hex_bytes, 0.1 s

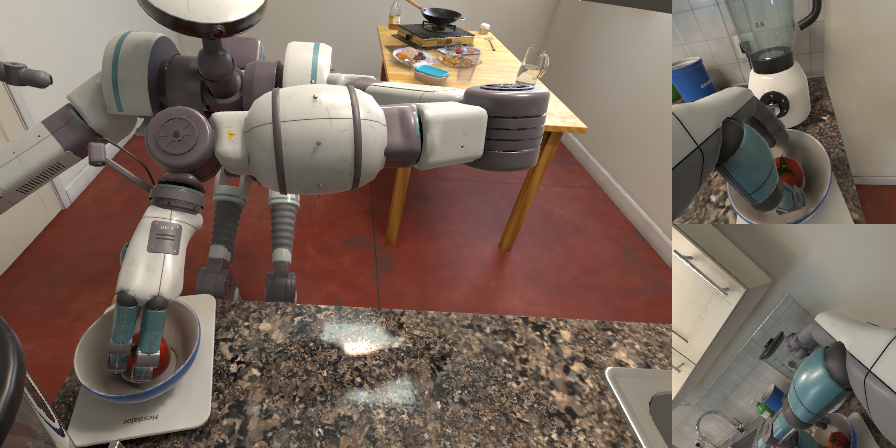R -379 185 424, 95 8 -31, -30 -11 -95, 119, tips 21 -14 152, 30 130 154, 6 130 155. L -236 445 303, -34 91 -23, -32 12 94, 71, tips 22 -9 153, 30 -98 155, 6 -103 154. Camera 1453, 3 63 77, 100 -5 0

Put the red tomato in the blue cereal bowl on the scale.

8017FE8058008008000008008008008008008008008008007E180F70682785F8045DB7FC81C8008007C98007FD7D77FF
